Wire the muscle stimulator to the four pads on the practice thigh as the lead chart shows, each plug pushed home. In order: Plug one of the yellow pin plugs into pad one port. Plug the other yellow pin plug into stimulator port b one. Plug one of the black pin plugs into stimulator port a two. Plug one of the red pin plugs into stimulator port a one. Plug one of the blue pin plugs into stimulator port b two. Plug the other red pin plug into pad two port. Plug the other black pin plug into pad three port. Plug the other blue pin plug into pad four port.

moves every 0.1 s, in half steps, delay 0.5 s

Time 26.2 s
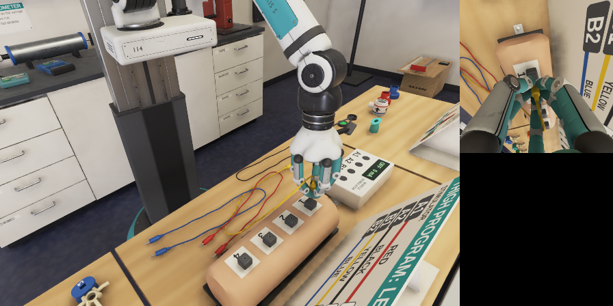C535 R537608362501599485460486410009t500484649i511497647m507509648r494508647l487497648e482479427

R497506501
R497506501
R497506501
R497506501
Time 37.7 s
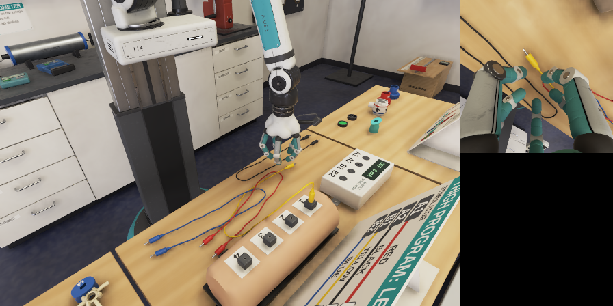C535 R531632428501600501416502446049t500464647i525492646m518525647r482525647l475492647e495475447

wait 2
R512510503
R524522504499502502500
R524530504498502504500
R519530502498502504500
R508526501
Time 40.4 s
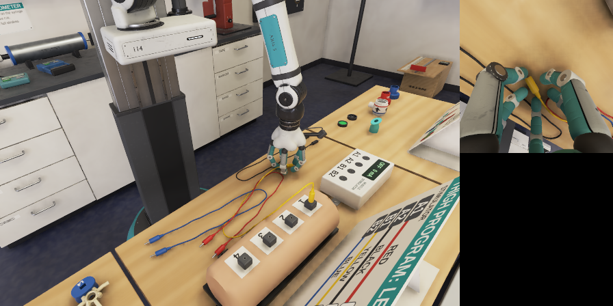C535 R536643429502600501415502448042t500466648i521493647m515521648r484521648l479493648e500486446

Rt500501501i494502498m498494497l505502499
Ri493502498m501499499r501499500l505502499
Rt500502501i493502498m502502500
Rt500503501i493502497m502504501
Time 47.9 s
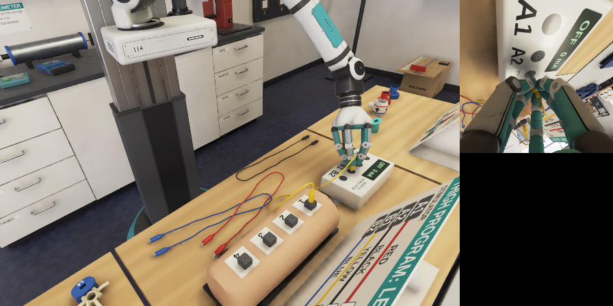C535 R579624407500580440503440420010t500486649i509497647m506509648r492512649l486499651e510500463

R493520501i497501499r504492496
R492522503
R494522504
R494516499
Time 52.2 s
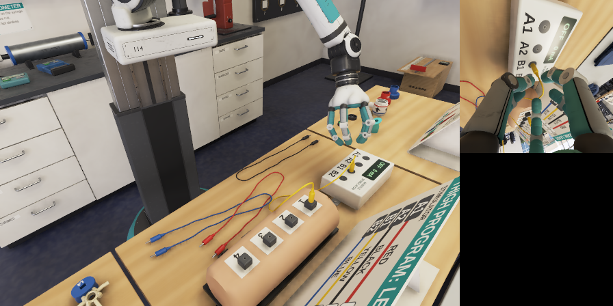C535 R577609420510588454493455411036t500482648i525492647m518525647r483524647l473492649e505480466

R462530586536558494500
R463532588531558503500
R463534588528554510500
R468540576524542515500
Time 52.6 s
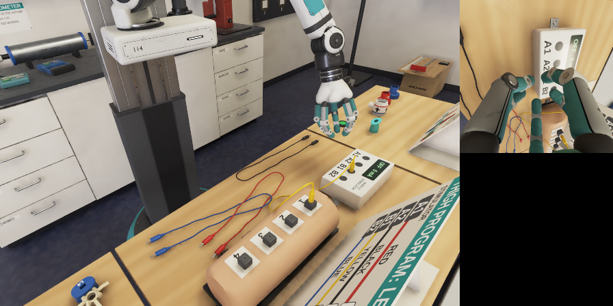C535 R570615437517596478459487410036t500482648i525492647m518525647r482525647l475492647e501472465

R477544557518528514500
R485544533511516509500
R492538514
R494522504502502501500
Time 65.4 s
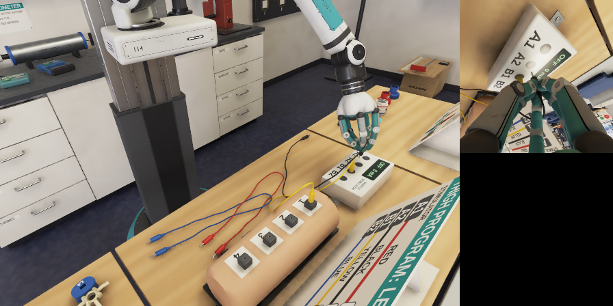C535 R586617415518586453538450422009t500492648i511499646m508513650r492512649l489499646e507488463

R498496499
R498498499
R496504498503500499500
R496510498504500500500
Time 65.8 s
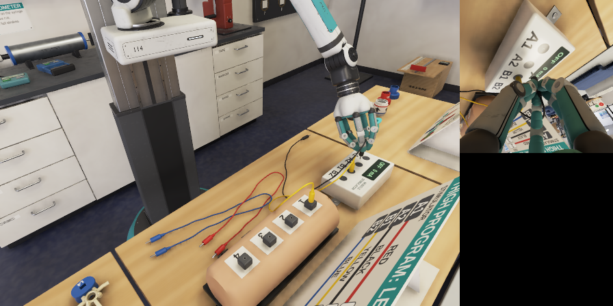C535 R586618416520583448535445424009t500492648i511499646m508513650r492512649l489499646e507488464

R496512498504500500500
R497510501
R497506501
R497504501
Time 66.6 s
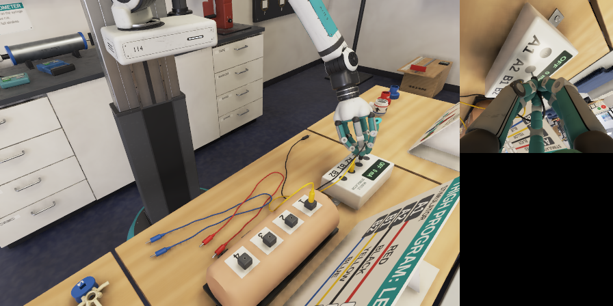C535 R586621415520585451534447423009t500492648i511499646m508513650r492512649l489499646e508490463

R496504500
R496504500
hold
hold
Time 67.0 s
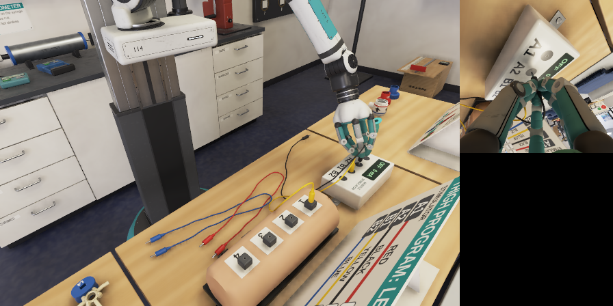C535 R586623415521585451534447423009t500492648i511499646m508513650r492512649l489500646e508492463

R497506501t500500497
R496512500t500500496
R495514502t500498496
R497514503t500502495
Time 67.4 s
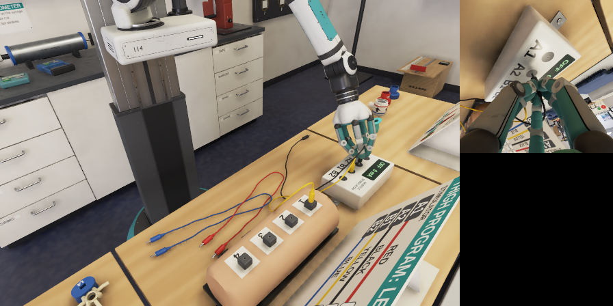C535 R586623415521584451534446423010t500492648i511499646m508513650r492513649l489500646e508492463

R495516502t500503499m494491495
R493518501502500501500t500503502
R493520501
R494516504
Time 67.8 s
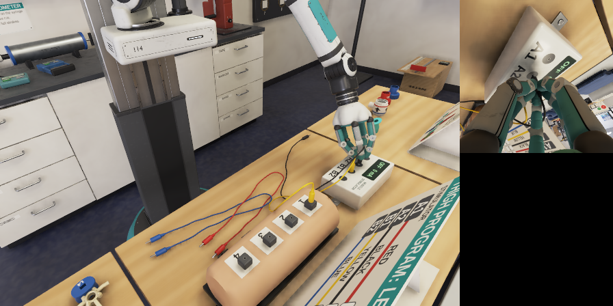C535 R586624415521584450534446423011t500489645i510499646m508512649r492512649l489499646e509494463

R492514503
R492516499t500503499
R495516498t500504499
R496516498t500504498
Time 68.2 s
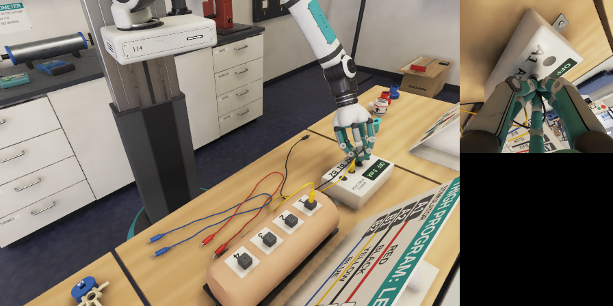C535 R586626415521584450534446423010t500491647i510499646m508512649r492513649l489500646e509495463

R496514500t500505498
Rt500505497
R496510500
R496508500
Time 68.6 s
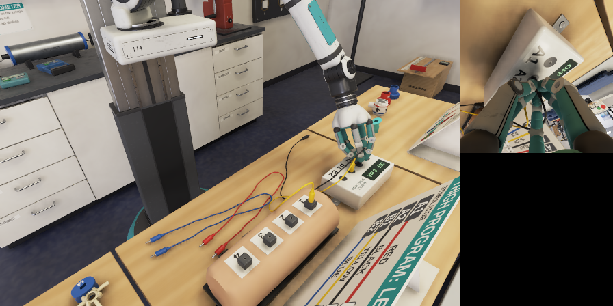C535 R586626415521584450534446423010t500491647i510500645m508513650r492513649l489500646e509495463

hold
hold
Rt500489499i508497500m504506500r498503500l492497500
Rm505507500r497504500
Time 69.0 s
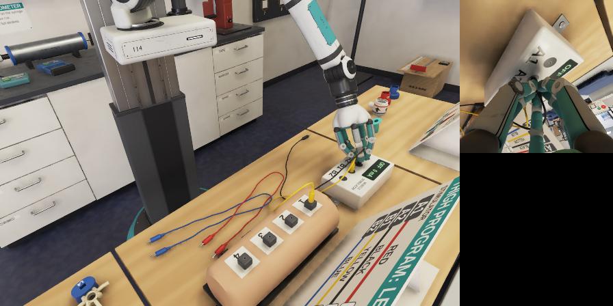C535 R586626415521584450534446423010t500492647i510500645m508513650r492513649l489500646e509495463

Rt500489499i508498500r496506500l492498500
R496500500t500489500i508498500m504505501r497504501l491498500
Rt500494501i506498500m501500500r499501500l495498500
Rt500494502m499498500r501498500l498498501
Ri502499501m498497500
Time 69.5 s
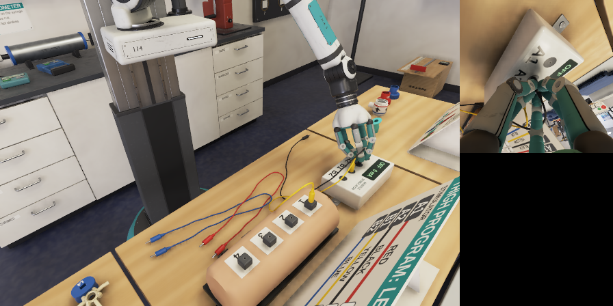C535 R586627415521585451534447423019t500485646i514498645m510516649r490515650l485499646e509496463

Rt500498503
Rt500499503
Rt500500503
Rt500500502
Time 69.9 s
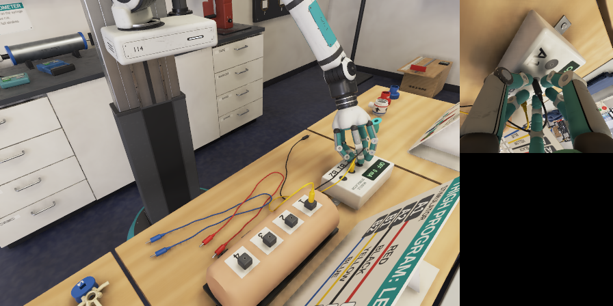C535 R586627415521585451534447423029t500477646i521496645m513519650r488518650l478496646e509495463

Rt500499500
Rt500496501i503496501m505506500r494506500l496496500
Rt500493501
Rt500491501m505506500r495506500
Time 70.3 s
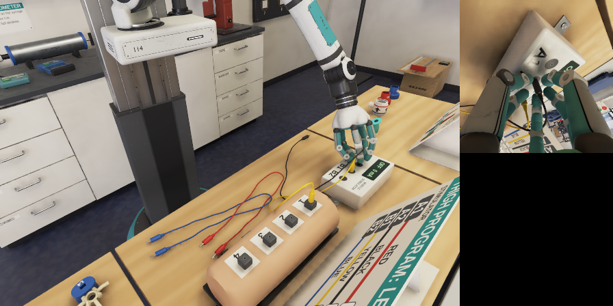C535 R586627415521585451534447423025t500479648i522496646m511517650r489516649l478496647e509495463

Rt500489501m505506499r495507499
Rt500489502
Rt500490504m502503498r498503498
Rt500492505m500500498r500500498
Rt500496506
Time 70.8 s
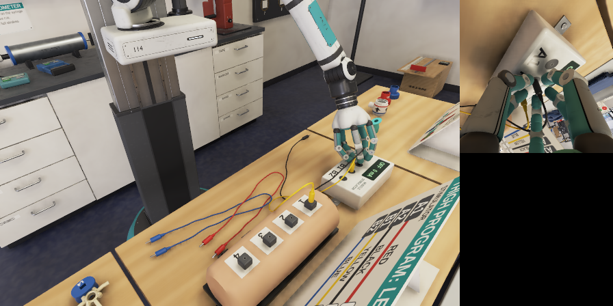C535 R586627415521585451534447423032t500479647i524493647m515521650r485520649l476493647e509495463

Rt500500505
hold
Rt500499502
Rt500496500
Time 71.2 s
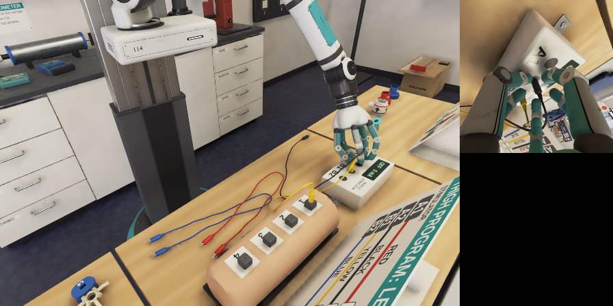C535 R586627415521585451534447423042t500475647i525492647m518525648r482525648l475492647e509495463

Rt500492498
R496498500t500488498
R493476506t500488498
R486450511501496503500t500489498
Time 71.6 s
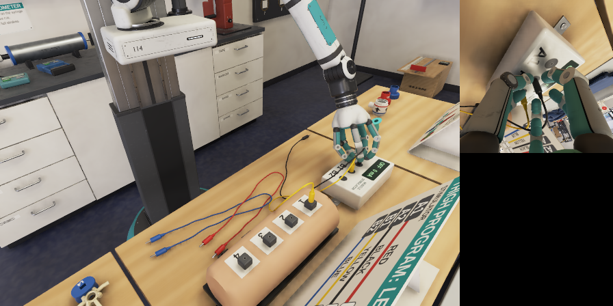C535 R586626416521585451535447422037t500481650i525492647m518524647r482524647l475492647e509495463

R474426510502492505500t500501500
R455420502504486511500t500508501
R431440482508474517500t500510501
R412468463510462522500t500508500
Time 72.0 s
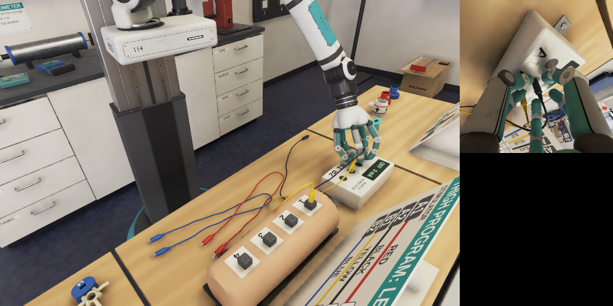C535 R586626415520585451535447422041t500475647i525492647m518524647r482524647l475492647e509493463

R404492451509456524500
R407506448506454525500
R415512451505454524500
R420512453503454523500
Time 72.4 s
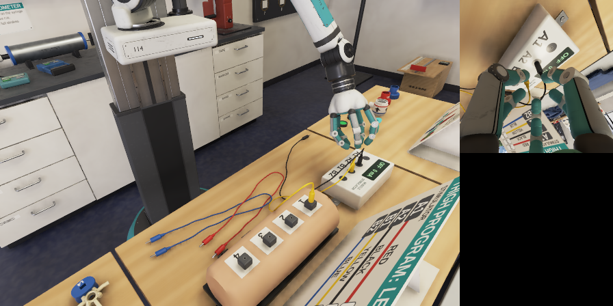C535 R579611417520587455545451425042t500474647i525492647m518524647r482524647l475492647e502476462

R421512456501452522500
R425510458500452520500
R427510458500452520500
R430512460500452520500
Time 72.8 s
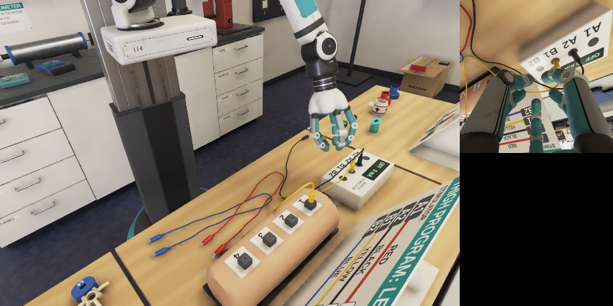C535 R556611405516593468578468446038t500479647i525492647m518524647r482524647l475492647e493469451

R430512460502452521500
R429510462503452519500
R429510462502452516500
R428510459502454516500
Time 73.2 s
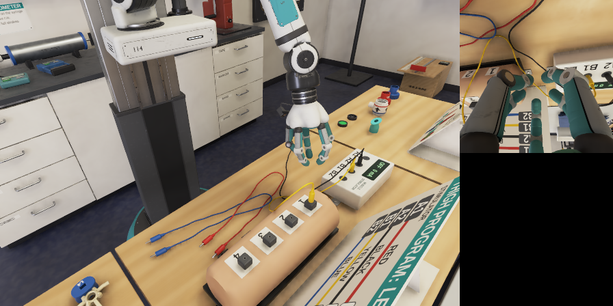C535 R542614397513595473594480474038t500479647i525492647m518524647r482524647l475492647e487467443

R427510457503454517500
R426510456506454516500
R422512454507454514500
R416514454508456512500
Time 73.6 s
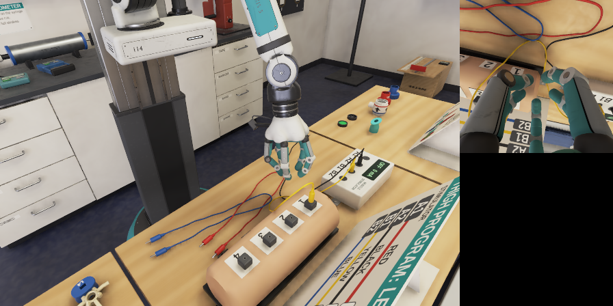C535 R526617388508597478599494510038t500479647i525492647m518524647r482524647l475492647e481468435

R411514449510458511500
R410516447513460510500
R415524451513466506500
R427534458512472503500
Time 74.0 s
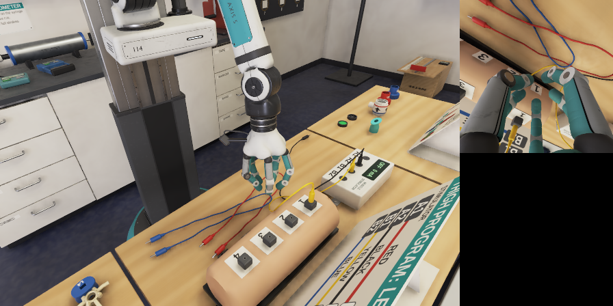C535 R510620379503599484590504543038t500479647i525492647m518524647r482524647l475492647e474469426

R452538474506480501500
R475538487502490501500
R489522495
hold
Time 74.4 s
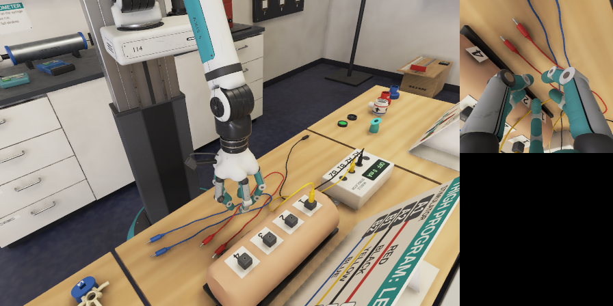C535 R489625367499600495570504571038t500479647i525492647m518524647r482524647l475492647e464474416

hold
R499498502500500500500
hold
Rt500489500
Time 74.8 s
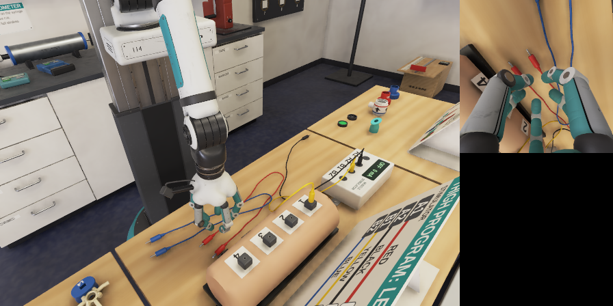C535 R482632363499600499563502578038t500479647i525492647m518524647r482524647l475492647e460482410

Rt500484500
hold
hold
hold
hold
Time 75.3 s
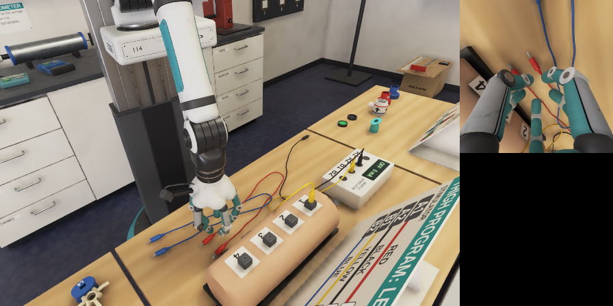C535 R482632363499600498563502578039t500478647i525492647m518524647r482524647l475492647e460482410

hold
hold
hold
hold
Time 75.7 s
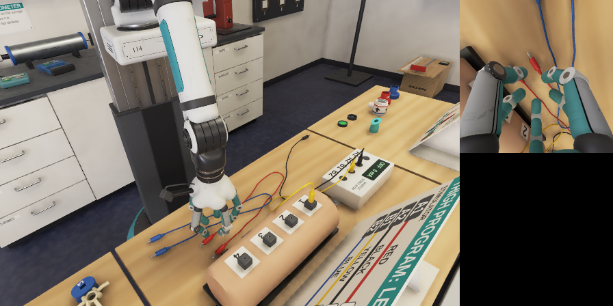C535 R482632363499600498563502578048t500464647i525492647m518524647r482524647l475492647e460482411

R487510499501504498500
R477522497503508497500
R477526497503510497500
R485526500502510496500
R492524503501508498500
R497520501501504498500
R501516503
R498512504500500500500
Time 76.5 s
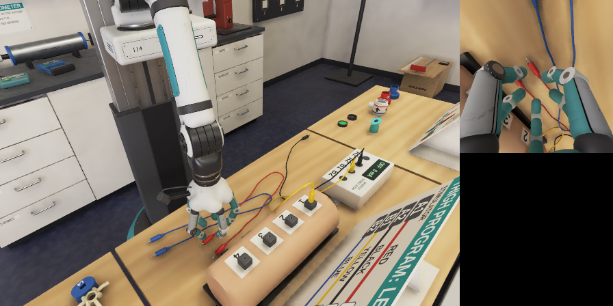C535 R479636362500600500566500575048t500464647i525492647m518524647r482524647l475492647e458485408

R499506502497500503500
R501504503496500505500
R500504504497500503500
hold
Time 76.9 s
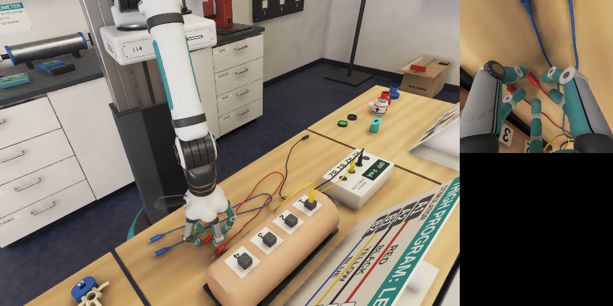C535 R478642362502600501570498572048t500463647i525492647m518524647r482524647l475492647e458489407

hold
hold
Ri496501501m497496501r503496501l505501501
hold
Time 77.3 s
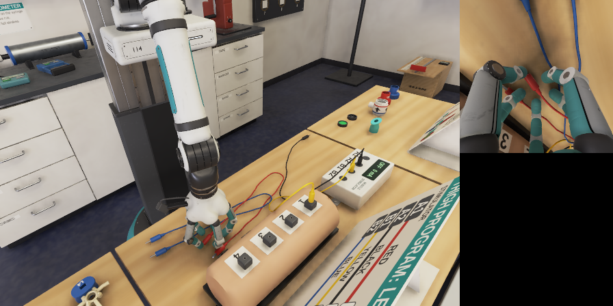C535 R478642362499600499570502572049t500463647i525492647m518524647r482524647l475492647e459490407

Rt500501500
Ri496501500m496495499r504495499l504502500
Ri496502500m497495499r503495499l504502500
Rt500502500i496502500r503496499l504502500
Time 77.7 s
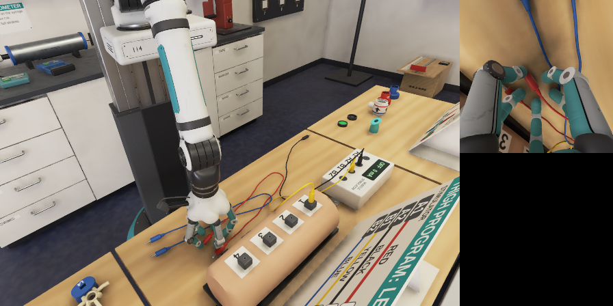C535 R478643362499600498570502572048t500463647i525492647m517524647r483524647l475492647e460489407

Ri496502500l505501500
Ri495501500l506501499
Ri494501499l506502498
Ri493502498l507502497
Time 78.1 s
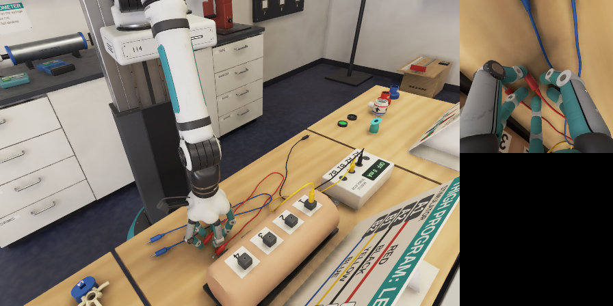C535 R478643362499600498570502572040t500463647i521493648m514519647r486519647l480493648e460489407

Ri493502497l507502497
Rt500502499i492503496
R498500504l506502498
R498494504
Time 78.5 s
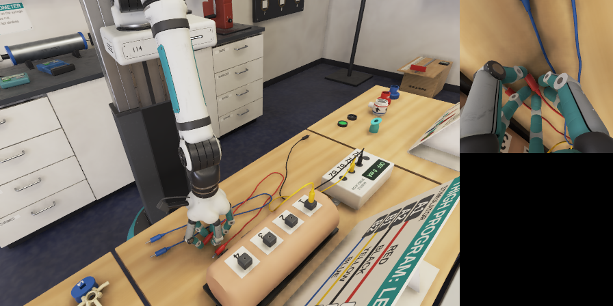C535 R478642362499600498570502572035t500464647i515495648m512516647r488516646l486495647e460489407

R497486501i494501497
R498470499t500499500l506500497
R498458499t500498501
R499454502
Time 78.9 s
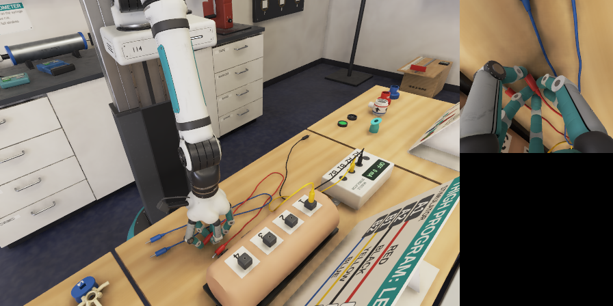C535 R478643362499600498570502572035t500464646i513497647m512516647r488516646l488497647e460489407

R499460502
R497476501
R497492501
hold
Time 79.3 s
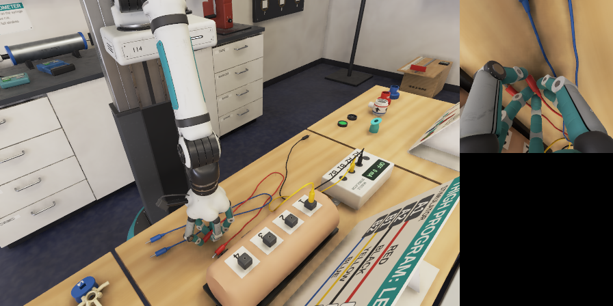C535 R478637362499600498570502572035t500465646i513497647m512516647r488516646l488498647e459485408

hold
hold
Rt500508501m497496500r503496500
Rt500507502
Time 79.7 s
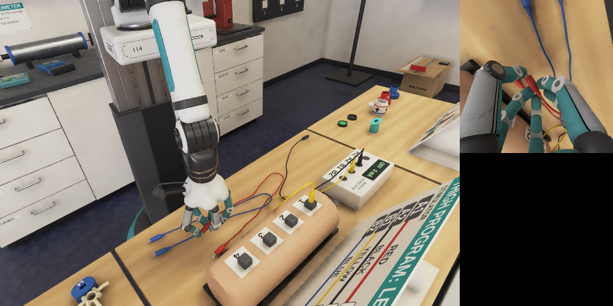C535 R478632363499600498570502572035t500463647i513497647m512516647r488516646l488498647e458480410

Rt500508501
Rt500508500m497496500r503496500
Rt500509500m497496500r503496500
Ri494499497
Rt500509500m497496499r503496500
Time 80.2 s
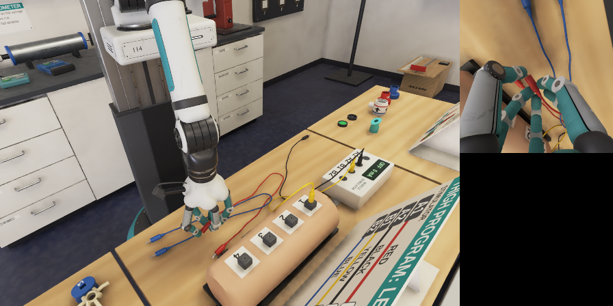C535 R478632362499600499570502572031t500466648i513497647m511515647r489515647l488498647e458480410

Rt500509499m496495498r503495499
hold
hold
hold
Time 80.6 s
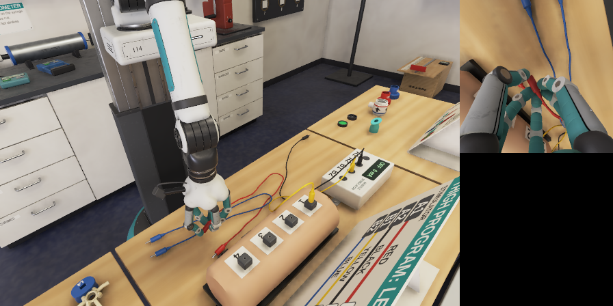C535 R478632362499600499570502572021t500473649i513498647m508511648r492511647l489497647e458480410

Rm497496498r503496497
R499494502
R502476505
R507458514
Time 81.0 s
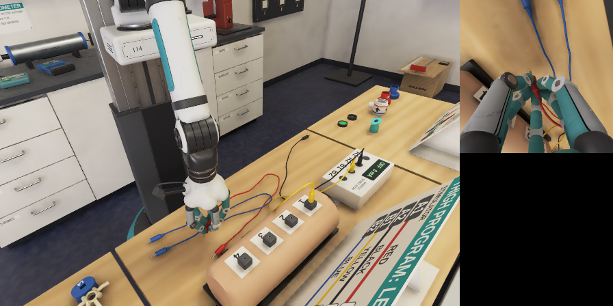C535 R478632362499600499570502572013t500480650i513497647m507509648r493509648l489497647e458480410

R523450537501502498500
R540450557500504496500
R554462575501506494500
R564476588501506492500
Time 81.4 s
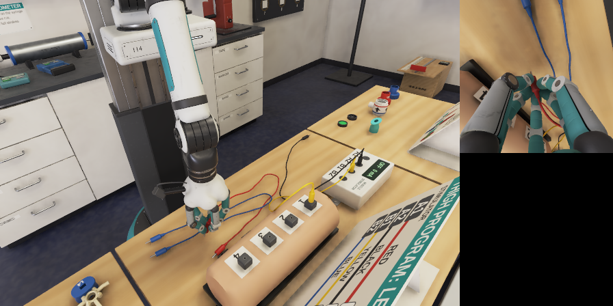C535 R478630363499600498570502572012t500480650i513497647m506509648r493509647l489496647e458479411

R575486588500506491500
R579488583500508491500
R583490579502512490500
R588490572502514490500
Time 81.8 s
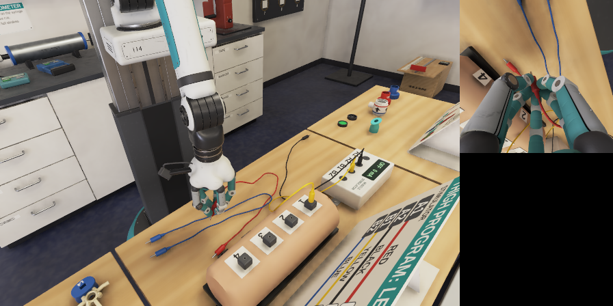C535 R487620374502600498572500570012t500480650i513497647m506509648r493509647l489496647e462468419

R593488566503516488500
R596488560506520487500
R597488557506522487500
R599488553507522485500
